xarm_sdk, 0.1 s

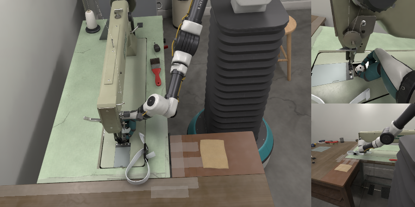R 456 -595 17, 30 -29 -91, -50 -86 11, 11, tips 16 28 125, 16 63 125, 7 44 65, -10 43 58, -22 41 52. Camera 1319 -398 1081, -70 -4 -71, 1 100 -7
arm.set_servo_cartesian([455.9, -595.1, 17.2, 172.9, -23.6, -27.6])
arm.set_gripper_position(93)
arm.move_thumb(15.8, 28.0, 124.8)
arm.move_index(15.7, 62.6, 125.4)
arm.move_middle(6.6, 44.3, 65.3)
arm.move_ring(-9.8, 42.6, 57.6)
arm.move_little(-21.8, 41.2, 52.2)

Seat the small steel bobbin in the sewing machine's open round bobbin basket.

arm.set_servo_cartesian([459.5, -598.0, 13.9, 173.2, -24.0, -27.6])
arm.set_gripper_position(0)
arm.move_thumb(16.3, 35.2, 123.2)
arm.move_index(16.6, 55.5, 123.4)
arm.move_middle(6.5, 44.3, 65.7)
arm.move_ring(-9.9, 42.3, 57.8)
arm.move_little(-21.1, 40.7, 52.7)
